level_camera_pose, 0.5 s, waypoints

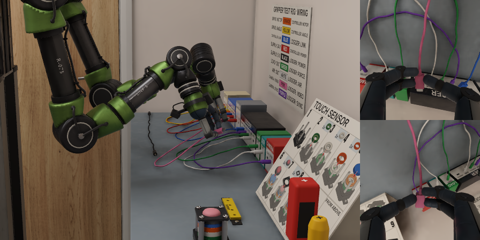R 112 393 1462, 53 81 26, 7 -35 93, 9, tips 0 -14 128, 12 11 130, -12 13 131. L 142 414 1684, 33 94 -8, -7 11 99, 9, tips 0 14 127, 12 -11 129, -12 -14 130. Base. Camera 527, 0 23 97, 100 -1 0
R528598615553581526507465593009t500500500i500500500m500500500 L536604671533594492493511599009t500500500i500500500m500500500 B500500500

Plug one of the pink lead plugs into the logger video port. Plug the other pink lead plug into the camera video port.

R527599621553579529506462592000t500506497i500495498m500493497 L540606671518598495499506600000t500493497i500505498m500507497
